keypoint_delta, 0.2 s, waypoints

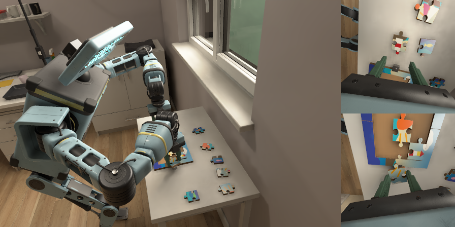R -53 691 702, 4 100 -3, 87 -2 50, 43. L -116 688 984, 0 100 -1, 96 0 27, 61. Base. Camera 743, -5 54 84, 100 9 0

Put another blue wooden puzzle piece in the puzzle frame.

R507498533520500489480501513 L486508532499499501499499500 B500500500
